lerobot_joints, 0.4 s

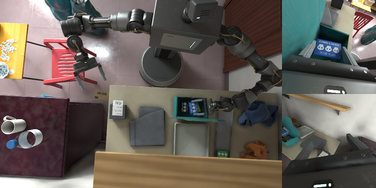R joints 11 75 43 126 -65 12 -100, 464 -421 448, 81 53 -23, 58 -72 38, 110. L joints 69 66 -83 116 -33 12 -115, 488 221 126, 23 -78 -58, -96 -28 0, 84. Torso joints 707. Base. Camera 536 -162 1235, -7 -1 -100, -17 99 0
{"right_j1.pos": 11.4, "right_j2.pos": 74.8, "right_j3.pos": 42.8, "right_j4.pos": 126.3, "right_j5.pos": -65.3, "right_j6.pos": 12.3, "right_j7.pos": -100.4, "right_grip.pos": 100, "left_j1.pos": 69.2, "left_j2.pos": 66.1, "left_j3.pos": -83.0, "left_j4.pos": 116.3, "left_j5.pos": -33.4, "left_j6.pos": 11.9, "left_j7.pos": -115.2, "left_grip.pos": 76, "t1.pos": 706.7, "forward.pos": 0.0, "left.pos": 0.0, "turn_left.pos": 0.0}

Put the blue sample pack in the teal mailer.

{"right_j1.pos": 11.4, "right_j2.pos": 74.8, "right_j3.pos": 42.8, "right_j4.pos": 126.2, "right_j5.pos": -65.4, "right_j6.pos": 12.3, "right_j7.pos": -100.5, "right_grip.pos": 100, "left_j1.pos": 67.2, "left_j2.pos": 59.4, "left_j3.pos": -85.1, "left_j4.pos": 109.3, "left_j5.pos": -34.2, "left_j6.pos": 15.9, "left_j7.pos": -123.1, "left_grip.pos": 73, "t1.pos": 706.7, "forward.pos": 0.0, "left.pos": 0.0, "turn_left.pos": 0.0}
